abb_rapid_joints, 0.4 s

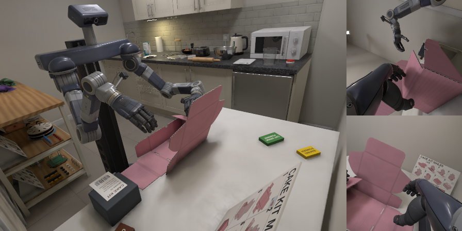R joints 15 53 -11 92 26 -93 14, 613 -177 199, 18 30 -94, 98 0 19, 71, tips 15 4 125, 21 89 126, 4 90 125, -12 90 122, -27 91 108. L joints 38 47 -50 69 107 -57 -101, 632 102 100, 60 -49 -63, 3 80 -60, 65, tips 15 -7 124, 21 -87 125, 4 -86 125, -12 -87 122, -28 -89 109. Torso joints 553. Base. Camera 1133 -573 546, -62 65 -45, 76 64 -11
T_ROB_R: MoveAbsJ [14.9,52.9,-11.5,91.7,26.1,-93.1,14.4], vmax, fine, tool0;
T_ROB_R: g_MoveTo 70.5;
T_ROB_R: Set_thumb [15.3,4.0,124.8];
T_ROB_R: Set_index [21.0,89.5,125.6];
T_ROB_R: Set_middle [4.1,89.6,125.4];
T_ROB_R: Set_ring [-12.2,89.9,121.6];
T_ROB_R: Set_little [-27.4,91.3,108.5];
T_ROB_L: MoveAbsJ [38.5,46.6,-49.9,69.0,107.0,-57.0,-101.4], vmax, fine, tool0;
T_ROB_L: g_MoveTo 64.8;
T_ROB_L: Set_thumb [15.2,-6.7,124.2];
T_ROB_L: Set_index [21.0,-86.7,125.1];
T_ROB_L: Set_middle [4.2,-86.3,125.4];
T_ROB_L: Set_ring [-12.3,-87.0,121.9];
T_ROB_L: Set_little [-27.7,-89.3,109.2];
Set_torso [553.4];
Set_base [0.0,0.0,0.0];

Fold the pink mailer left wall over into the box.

T_ROB_R: MoveAbsJ [15.7,55.7,-6.9,78.2,31.2,-80.0,8.0], vmax, fine, tool0;
T_ROB_R: g_MoveTo 61.1;
T_ROB_R: Set_thumb [15.4,11.1,124.8];
T_ROB_R: Set_index [21.0,83.4,125.6];
T_ROB_R: Set_middle [4.1,83.9,125.4];
T_ROB_R: Set_ring [-12.2,85.9,121.6];
T_ROB_R: Set_little [-27.5,88.5,109.0];
T_ROB_L: MoveAbsJ [38.4,46.7,-50.0,68.8,106.8,-57.0,-101.4], vmax, fine, tool0;
T_ROB_L: g_MoveTo 62.5;
T_ROB_L: Set_thumb [15.3,-6.8,124.2];
T_ROB_L: Set_index [21.9,-81.9,125.3];
T_ROB_L: Set_middle [3.5,-87.2,125.9];
T_ROB_L: Set_ring [-12.3,-86.8,121.9];
T_ROB_L: Set_little [-27.7,-89.2,109.3];
Set_base [0.0,0.1,0.0];
